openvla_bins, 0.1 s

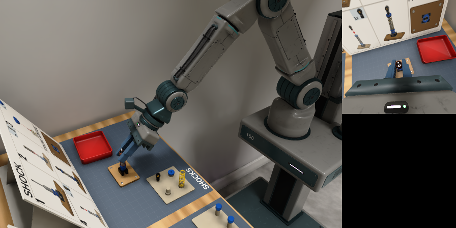R -141 118 857, -64 75 19, -39 -53 76, 16. Base. Camera 1517, 4 -82 -57

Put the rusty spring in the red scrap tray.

128 121 123 128 128 128 27 128 128 128
